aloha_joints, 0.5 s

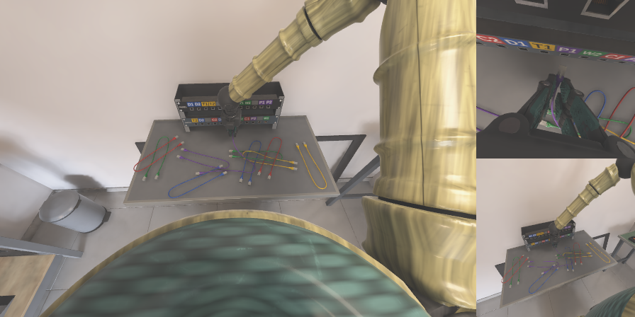R joints 125 11 37 109 -83 -41 95, 725 -7 82, 26 -4 -97, -17 -99 0, 11. Torso joints 734. Base. Head -3 54. Camera 123 -4 673, 59 -3 -81, -5 -100 0
[2.176, 0.183, 0.644, 1.903, -1.444, -0.709, 1.658, 0.10, 0.734, 0.000, 0.000, 0.000, -0.048, 0.940]

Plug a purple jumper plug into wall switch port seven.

[2.176, 0.184, 0.644, 1.903, -1.444, -0.709, 1.658, 0.00, 0.734, 0.000, 0.000, 0.000, -0.048, 0.939]
